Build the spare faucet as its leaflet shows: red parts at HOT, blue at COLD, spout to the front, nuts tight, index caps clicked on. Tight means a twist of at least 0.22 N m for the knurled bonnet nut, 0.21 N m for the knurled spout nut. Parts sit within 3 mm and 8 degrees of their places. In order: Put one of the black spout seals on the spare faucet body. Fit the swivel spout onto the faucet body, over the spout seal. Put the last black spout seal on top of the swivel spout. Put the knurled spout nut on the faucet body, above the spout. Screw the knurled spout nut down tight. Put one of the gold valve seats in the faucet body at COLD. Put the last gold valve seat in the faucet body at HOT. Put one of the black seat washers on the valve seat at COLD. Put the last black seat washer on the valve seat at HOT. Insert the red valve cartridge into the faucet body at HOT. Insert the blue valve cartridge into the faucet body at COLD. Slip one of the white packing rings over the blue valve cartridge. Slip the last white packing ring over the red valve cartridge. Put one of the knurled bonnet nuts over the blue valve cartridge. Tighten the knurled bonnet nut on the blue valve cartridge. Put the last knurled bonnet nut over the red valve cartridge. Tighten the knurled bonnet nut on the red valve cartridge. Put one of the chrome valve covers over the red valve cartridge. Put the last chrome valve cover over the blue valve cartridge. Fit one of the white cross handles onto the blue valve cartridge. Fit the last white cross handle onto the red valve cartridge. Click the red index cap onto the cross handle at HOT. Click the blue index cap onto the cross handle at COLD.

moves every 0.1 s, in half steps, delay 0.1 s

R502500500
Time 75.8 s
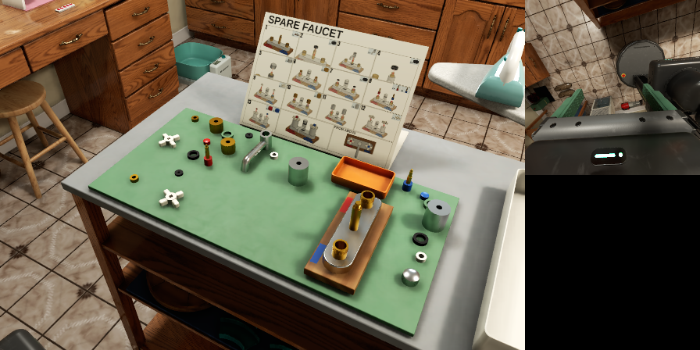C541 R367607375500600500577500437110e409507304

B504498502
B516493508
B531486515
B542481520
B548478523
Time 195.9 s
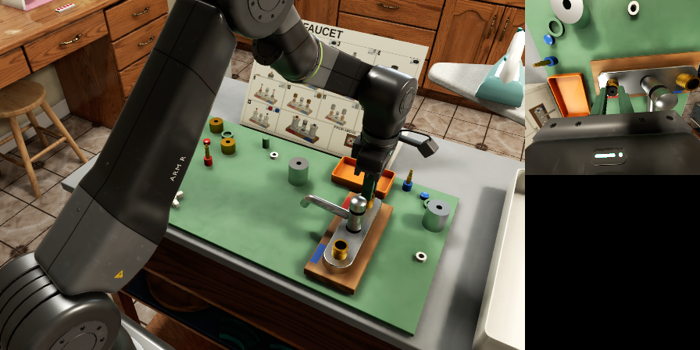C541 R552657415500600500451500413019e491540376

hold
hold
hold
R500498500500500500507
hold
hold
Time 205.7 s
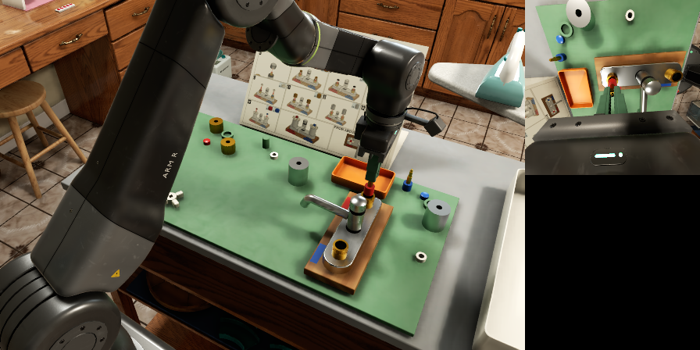C541 R552646415500600500453499412006e487535373

R498504498
R498504498
hold
R498502500
hold
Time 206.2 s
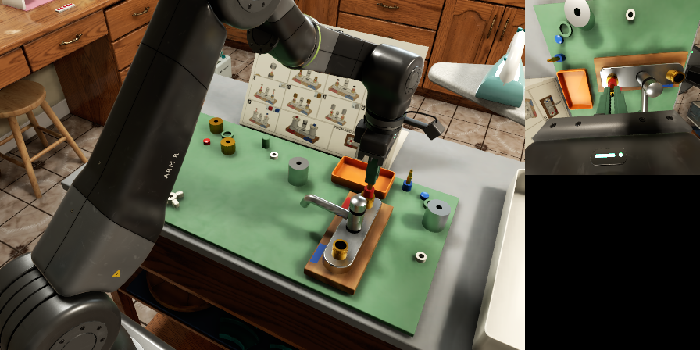C541 R552647415500600500453500412006e488536373

hold
hold
R498502498
R498508498
R498510500
R498506500
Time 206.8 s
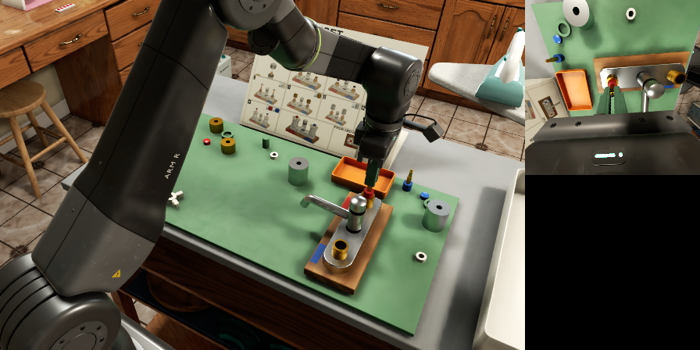C541 R552649414500600500453499412006e488536374

R498504500
hold
hold
hold
R498498498502500500515
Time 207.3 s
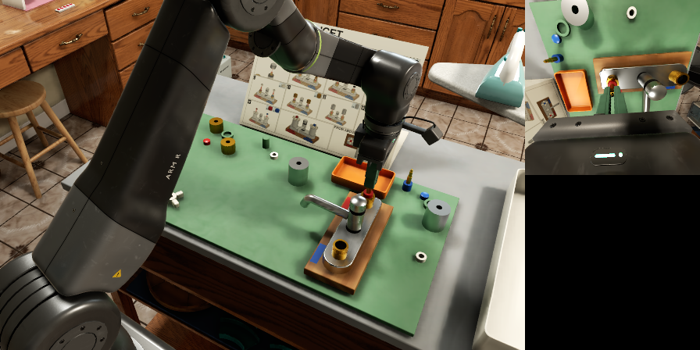C541 R552650415500600500453499412006e489537374

hold
hold
hold
hold
hold
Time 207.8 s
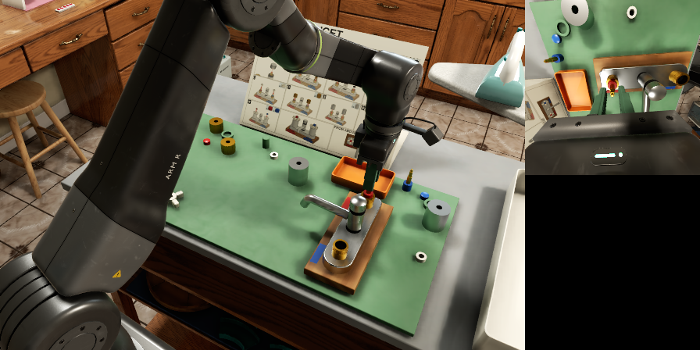C541 R552650415499600500453500412021e489537374

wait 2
R500472502
R507446507
R536452529
R567478552498496500500
R584510565498494500500
R582530564500494500500
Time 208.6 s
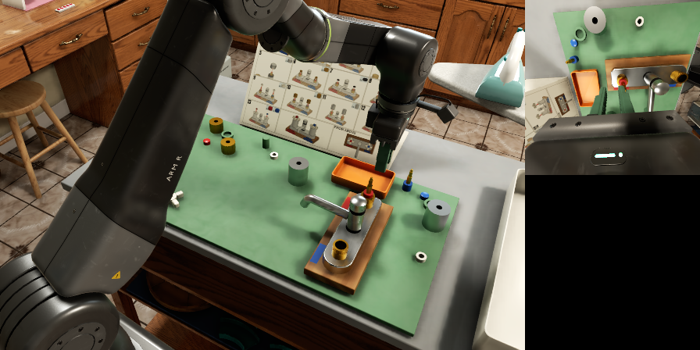C541 R560642421500600500454500411021e491540376

R576546559502494498500
R567556554502494498500
R547558537
R527550522500498498500
R509530509500498498500
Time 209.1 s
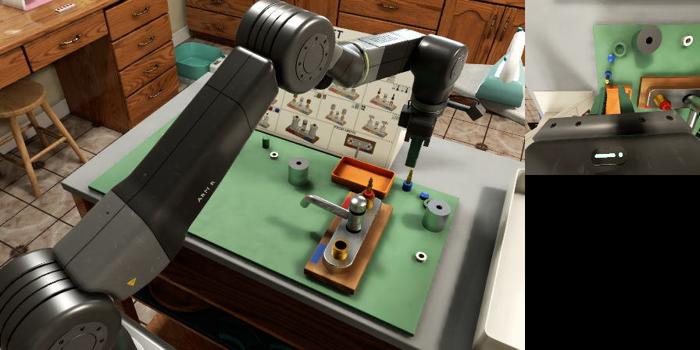C541 R579654436499600500458499409021e505565387

R500514502
hold
hold
hold
R498506500
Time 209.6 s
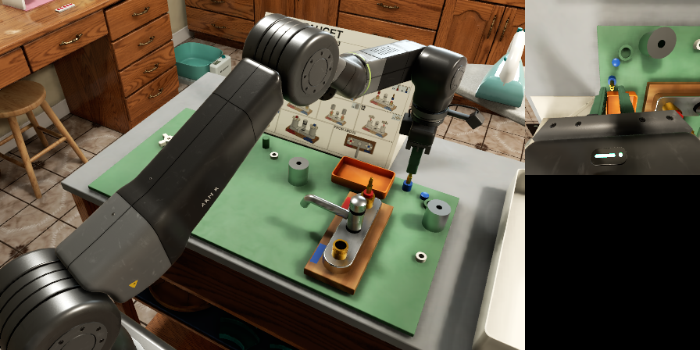C541 R580659437500600500459500409021e507569389

R498516500
R498522500
R498520500
R498514500
R498508500
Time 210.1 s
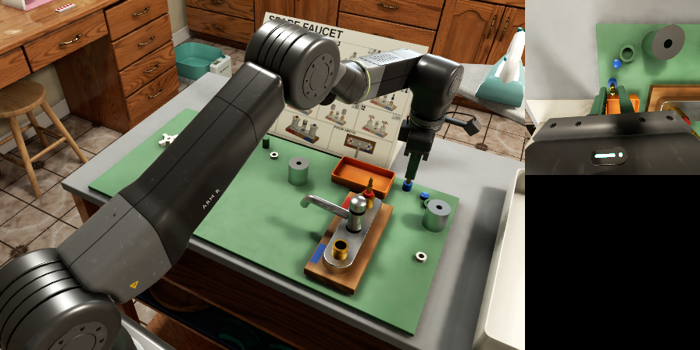C541 R580663437500600500459500409021e507571389

hold
hold
R498498498500502500479
hold
hold
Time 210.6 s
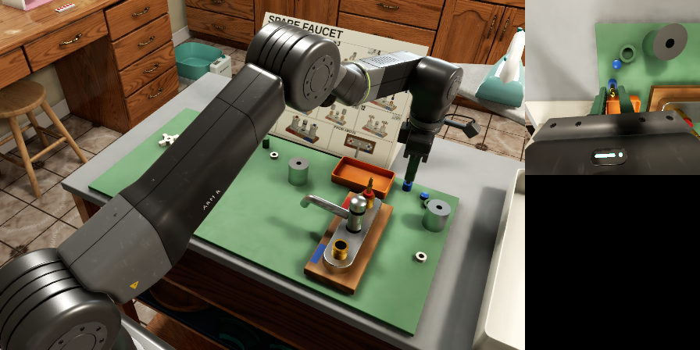C541 R581664437500600500458500409021e508572390

hold
hold
hold
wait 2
R491472493
R482446481
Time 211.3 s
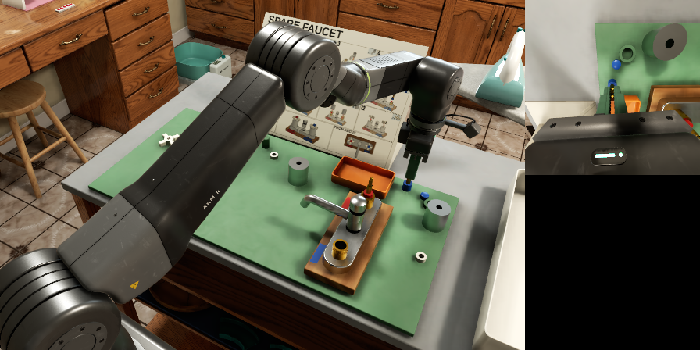C541 R580664437500600500458499409006e508572390

R469428465
R457426449500502500500
R448426440
R443432433500502500500
R439440431500504502500
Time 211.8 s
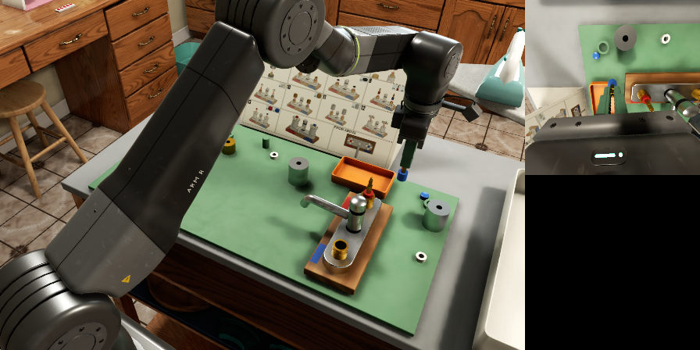C541 R570646425500600500457501410006e500551381

R438446428
R436450424
R436456422498502500500
R434464422
R433472420498502500500
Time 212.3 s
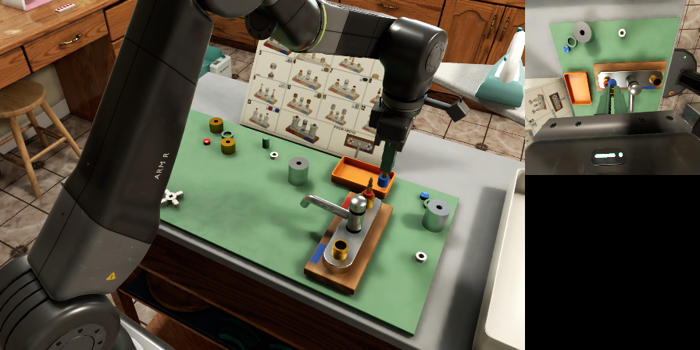C541 R552632403500600500455500411006e482526362

R431484419500502500500
R431502419500502502500
R440530429500502502500
R452554443498504500500
R469560465
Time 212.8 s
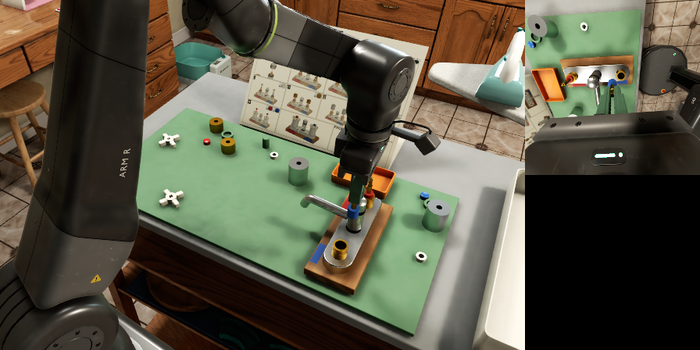C541 R536634385500600500453500412006e472518352

R484552484
R495534495
R498514498
R498502500
R498500500
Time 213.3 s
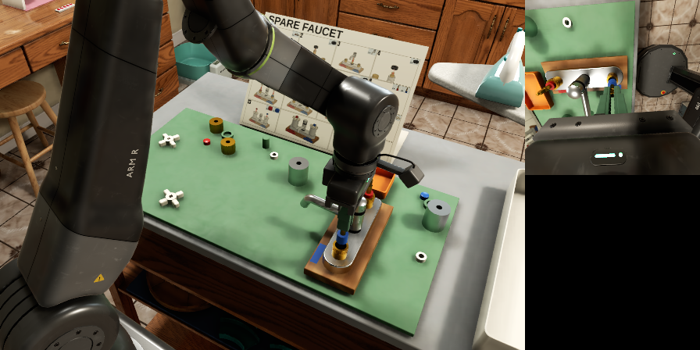C541 R534644382500600499452500412006e475520354

R498500500
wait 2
R498504498
R498510498
R498510500
R498506500
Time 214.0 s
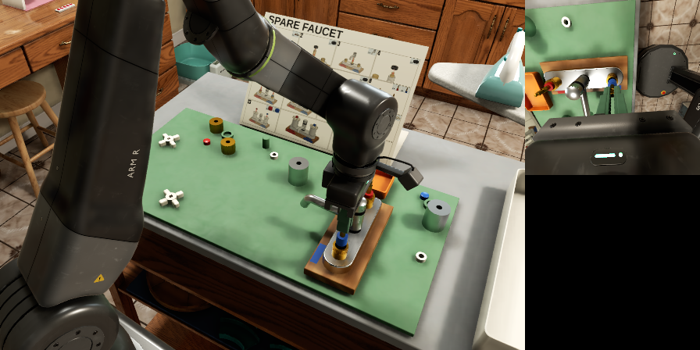C541 R533646382500600500452500412006e476520354

R498504500
R498504498502500500500
hold
R498502500
hold
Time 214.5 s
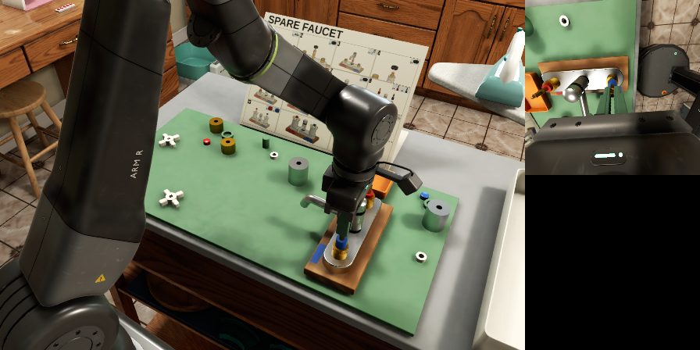C541 R534648382500600500452500412006e477521355

hold
hold
R498502498
R498506498
R498508500
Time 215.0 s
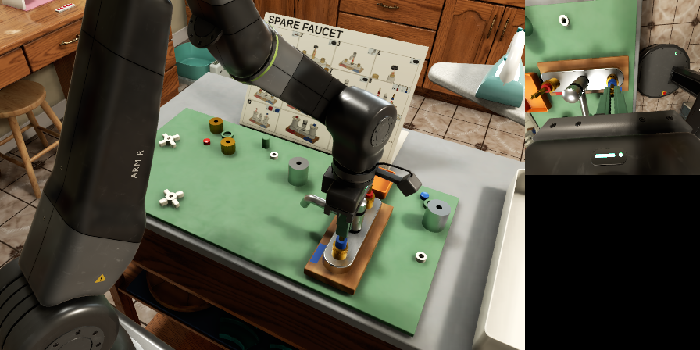C541 R533648382500600500452500412006e477521355

R498508500
R498506500
R498504498
hold
hold
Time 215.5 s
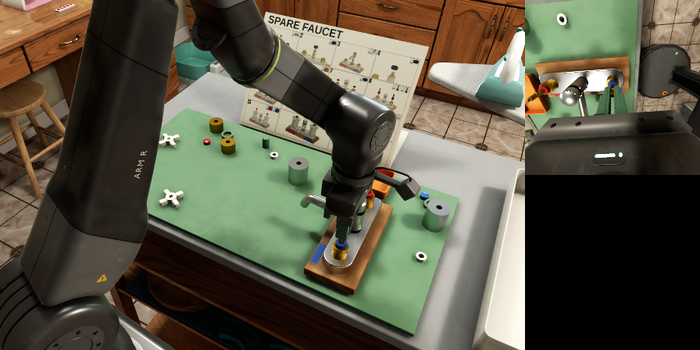C541 R534650382500600500452500412006e478522356

hold
R498498500500500500515
hold
hold
hold
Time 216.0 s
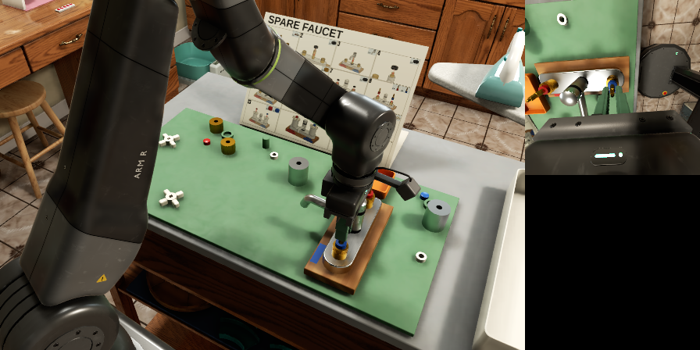C541 R534650382500600500452500412020e478522356

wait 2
R498472498
R506448499500500500511
R540454504
R575482511
R593518513
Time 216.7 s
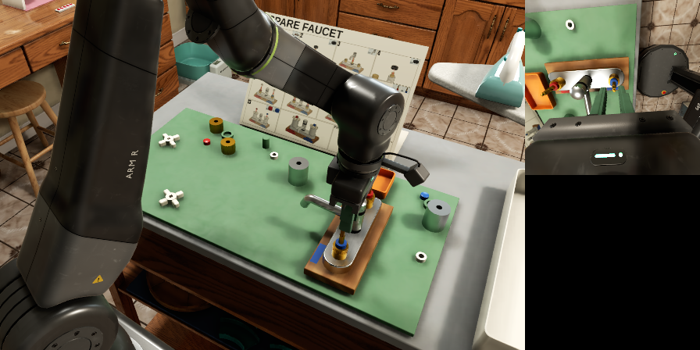C541 R537643382500600500453501412021e476520354

R593544511
R589560511500502500500
R585566510
R579570509
R572570508
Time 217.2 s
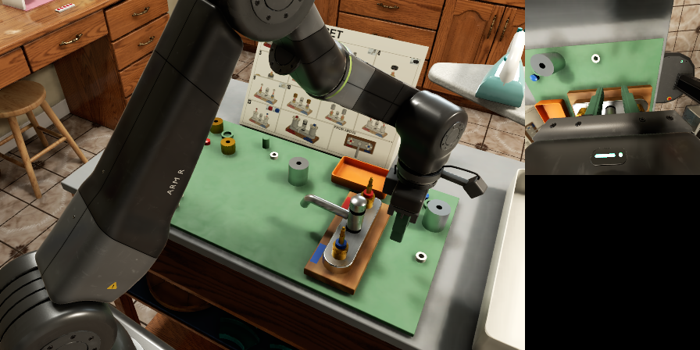C541 R562654385499600500452500412032e497535361

R553562508
R534550505500502498500
R514528502
R504512501
R498502500
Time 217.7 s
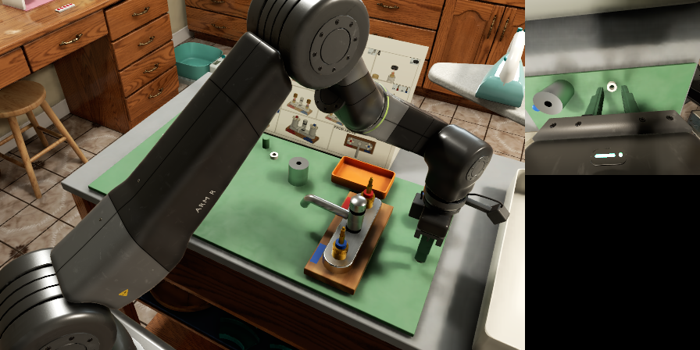C541 R575669387499600500451500413032e509549366

hold
hold
hold
R498502500
R498508500
R498514500
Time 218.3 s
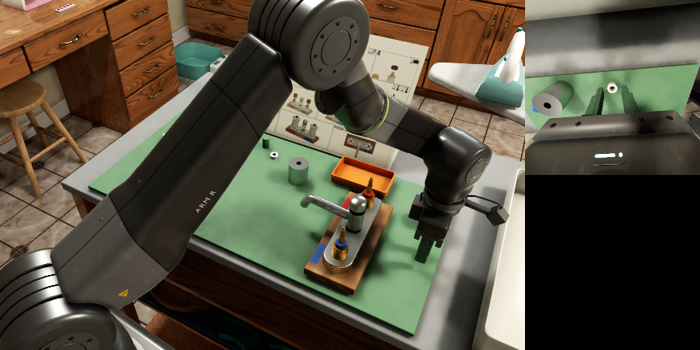C541 R575670387500600500451500413032e509549366

R496516499
R496514499
R498508500
R498502500
hold
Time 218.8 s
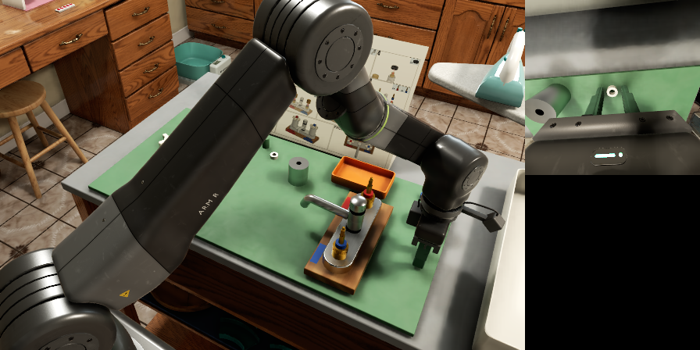C541 R575674387499600500451500413032e511552367

R498498500500500500468
R498498500
hold
hold
hold
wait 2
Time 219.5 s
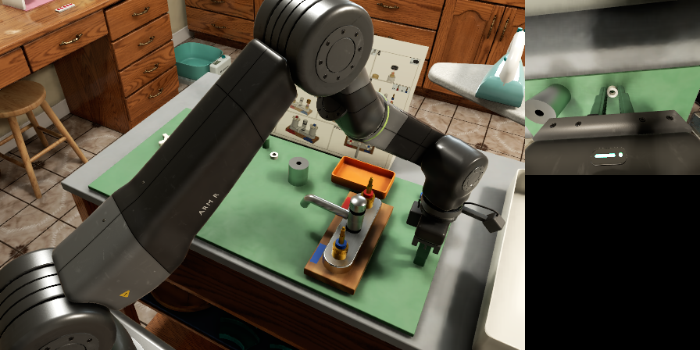C541 R575674387499600500451500413018e511552367

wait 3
R484476498
R468454495
R451434493
R435428491
R425426489
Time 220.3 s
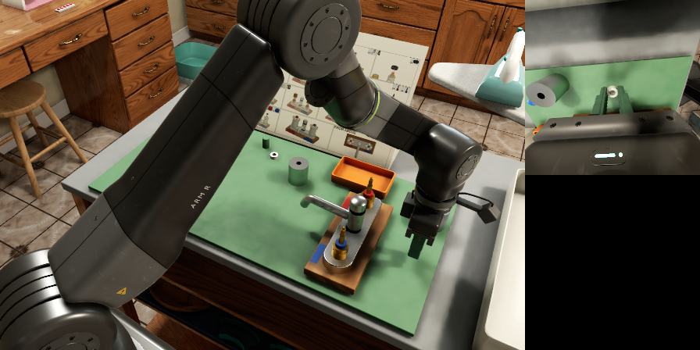C541 R569666386500600500451500413018e505544365

R421430489
R419432488
R417436490
R415442490
R417452490
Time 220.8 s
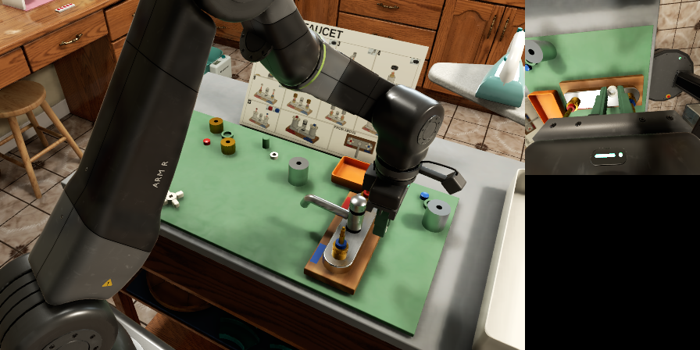C541 R548647384500600500451500413018e485526357

R433476490
R454502493
R476512497
R492508499
hold
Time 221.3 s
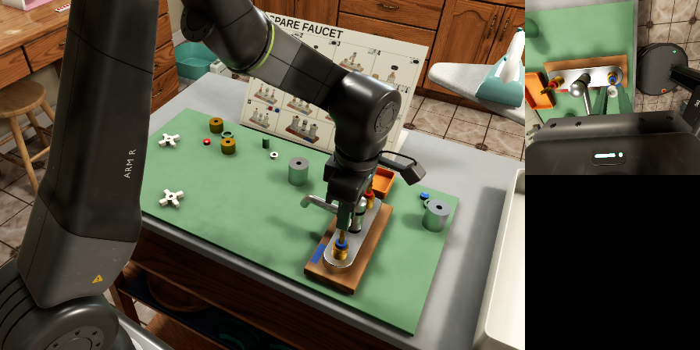C541 R533643382500600500451500413018e474519353

hold
R498500500
hold
hold
hold
R498506498
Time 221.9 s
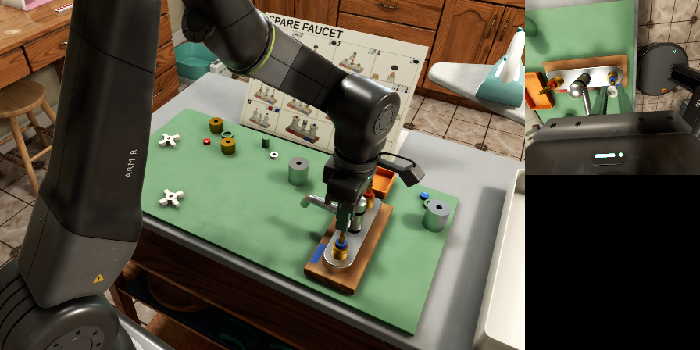C541 R533643382499600500451500413018e475519353

R498514498
R498516498
R498514500
R498516500
R498516500
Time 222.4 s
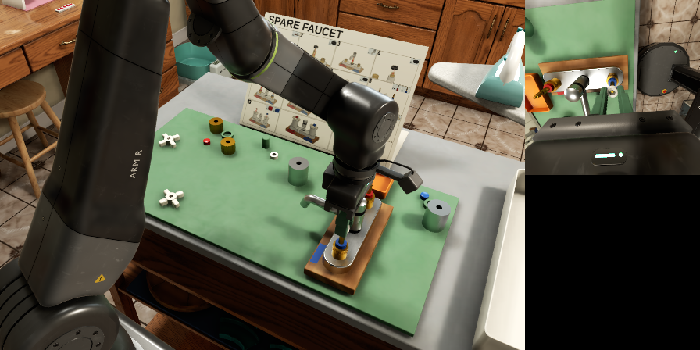C541 R533647382499600500451500413018e476521355

R498514500
R498510500
R498506498
R498504498
hold
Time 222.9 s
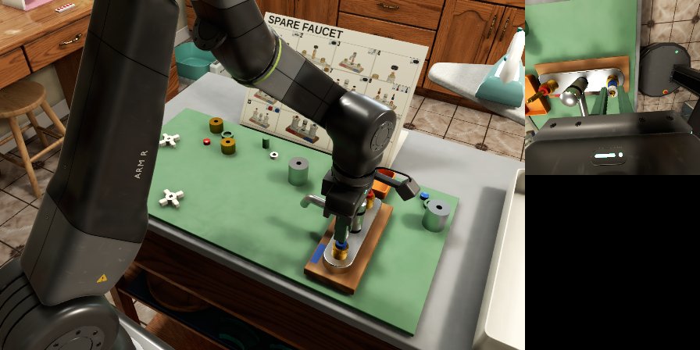C541 R533650382499600500451500413018e478522356

hold
hold
R498508500
R498518500
R498518500
R498512498
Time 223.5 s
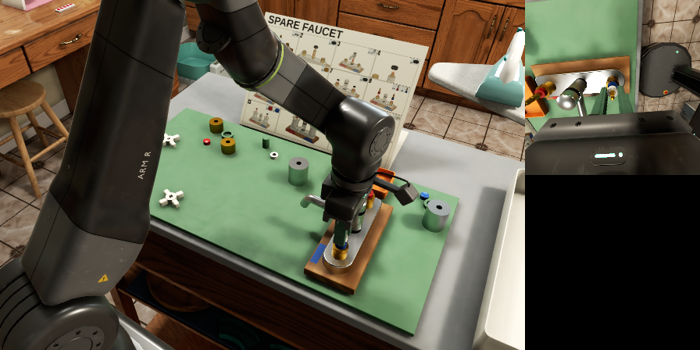C541 R533653382499600500451500413018e480523357

R498508498
R498504500500500500512
R498500500
hold
hold
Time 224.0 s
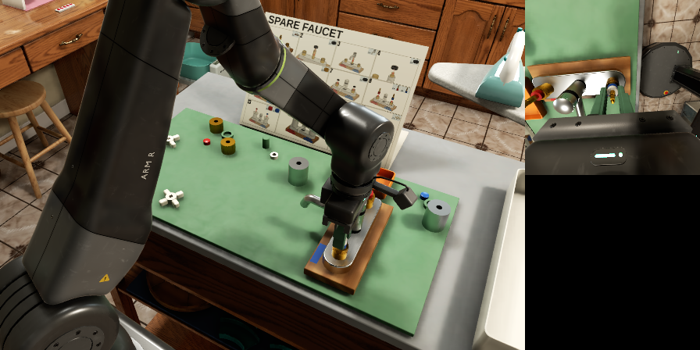C541 R533655382499600500451500413029e481524359

hold
hold
R498470500
R498440502
R490420517
R482422540
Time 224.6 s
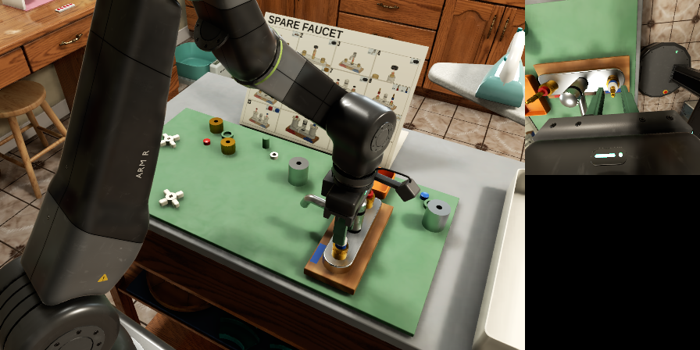C541 R533647383499600500451500413030e475520354

R474448571
R466482594500500500503
R463508604
R463520604
R463526602
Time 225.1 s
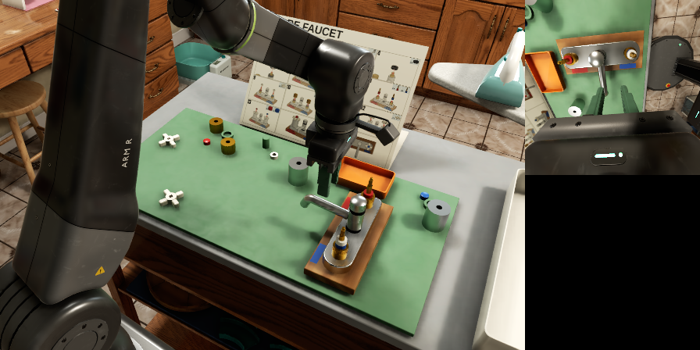C541 R527639402500600500451500413030e470520360

R465532600
R466536598
R464538598
R464540596
R466544596
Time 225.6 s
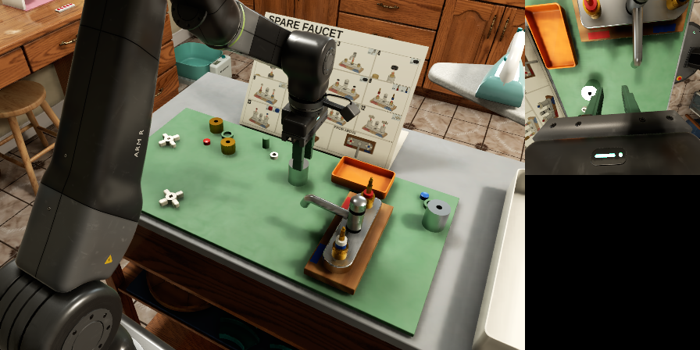C541 R517649432500600499451499413033e469532382

R466546594
R467548592
R469550590
R472552585
R476548565
